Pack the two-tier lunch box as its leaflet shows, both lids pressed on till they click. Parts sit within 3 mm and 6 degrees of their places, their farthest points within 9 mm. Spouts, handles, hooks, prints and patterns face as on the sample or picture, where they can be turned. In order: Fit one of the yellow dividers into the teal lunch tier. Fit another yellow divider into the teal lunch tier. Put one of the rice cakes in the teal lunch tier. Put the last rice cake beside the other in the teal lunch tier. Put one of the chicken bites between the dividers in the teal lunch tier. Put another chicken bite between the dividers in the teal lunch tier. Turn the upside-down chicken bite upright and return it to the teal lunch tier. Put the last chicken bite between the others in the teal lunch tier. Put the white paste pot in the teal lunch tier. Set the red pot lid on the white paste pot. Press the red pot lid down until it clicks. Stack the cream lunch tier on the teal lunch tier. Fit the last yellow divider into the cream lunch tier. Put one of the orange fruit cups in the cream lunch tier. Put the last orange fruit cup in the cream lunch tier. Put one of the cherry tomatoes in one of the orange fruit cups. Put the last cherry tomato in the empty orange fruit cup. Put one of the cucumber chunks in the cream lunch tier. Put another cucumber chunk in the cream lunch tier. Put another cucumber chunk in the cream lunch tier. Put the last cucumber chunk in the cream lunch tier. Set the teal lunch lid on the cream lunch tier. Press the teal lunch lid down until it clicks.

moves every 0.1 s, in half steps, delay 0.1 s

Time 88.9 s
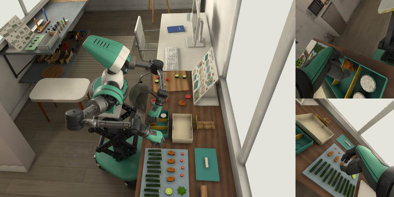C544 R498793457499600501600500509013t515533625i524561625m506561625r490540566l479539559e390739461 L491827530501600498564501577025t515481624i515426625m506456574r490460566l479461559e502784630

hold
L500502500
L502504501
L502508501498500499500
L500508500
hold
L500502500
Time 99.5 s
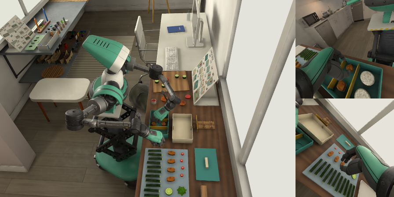C544 R498793457499600501600500509013t515533625i524561625m506561625r490540566l479539559e390739461 L493827531469594515576515564020t515478624i515429625m507457574r490459565l479461559e499784614

L499510502
hold
hold
L500506500497500498500
L500512500495498497500
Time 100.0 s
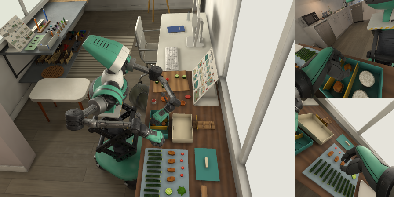C544 R498793457499600501600500509013t515533625i524561625m506561625r490540566l479539559e390739461 L493830531467593516576516564020t515478624i515429625m507457574r490460566l479461559e499786613

L501514503
L502514501
L500510500
hold
hold
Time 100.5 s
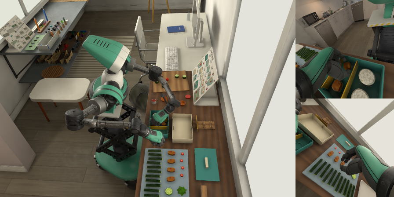C544 R498793457499600501600500509013t515533625i524561625m506561625r490540566l479539559e390739461 L493833531468594514575516564020t515478624i515429625m507457574r490460566l479461559e499787614

hold
L499502502
L499504502
L500506500
L500508500
L500508500
L500508500
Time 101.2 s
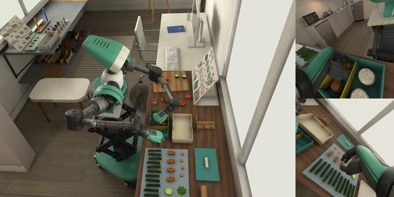C544 R498793457499600501600500509013t515533625i524561625m506561625r490540566l479539559e390739461 L493835531468594514575516564020t515478624i515429625m507457574r490460566l479461559e498788614

hold
hold
Lt501498501i500503500
Lt501496501i500505500
Lt500496500
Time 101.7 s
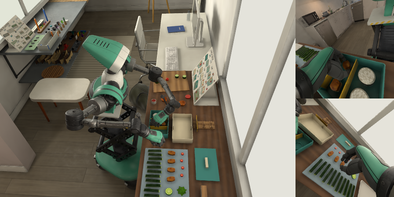C544 R498793457499600501600500509013t515533625i524561625m506561625r490540566l479539559e390739461 L493836531468594514575516564018t515476625i515431625m507457574r490460566l479461559e498789614

Lt500495500i500505500
Lt500498500i500502500
Lt500495499i500505499m500500499r500499498l500500499
Lm500500497r500500497l500500498
Lt500494499i500506499l500500497
Li501506499m500500497r500500497
Lm500500497l500499498
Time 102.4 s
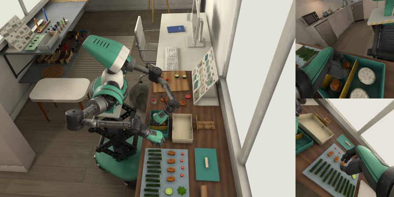C544 R498793457499600501600500509013t515533625i524561625m506561625r490540566l479539559e390739461 L493836531468594514575516564014t515474625i515433626m507457571r490460563l479461557e498789614

hold
L500498500r499499498
L499488502
L499476502
L500460500e508476505
L502446501498500499500e512462510
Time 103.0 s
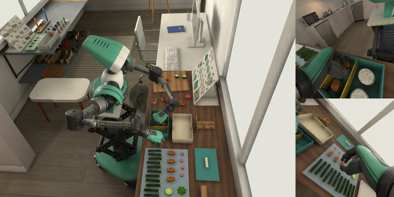C544 R498793457499600501600500509013t515533625i524561625m506561625r490540566l479539559e390739461 L493832531468594514575516564014t515474625i515433626m507457569r490459561l478460555e499786615

L508434514496494495500e517460532
L517434530493486493500e518468561
L530456550489478488500
L539482565486472484500
L545496571486468481500
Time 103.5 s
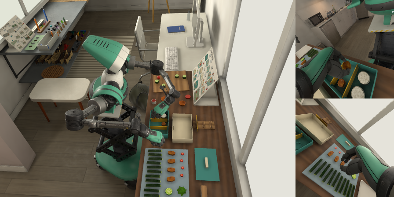C544 R498793457499600501600500509013t515533625i524561625m506561625r490540566l479539559e390739461 L497819538474597505568515571014t515474625i515433626m507457569r490459561l478460555e503780633

L545498571486466481500
L543498570487466483500
L542500569488468481500e473492603
L542500569490468479500e467486597
L544500568492466479500
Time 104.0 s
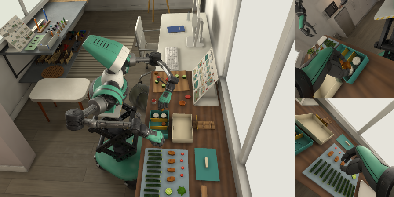C544 R498793457499600501600500509013t515533625i524561625m506561625r490540566l479539559e390739461 L510819556493599488547514587014t515474625i515433626m507457569r490459561l478460555e497779662

L544500568493466477500
L543500567493468477500
L541500566496468476500
L541500566498468477500
L544500566499468476500
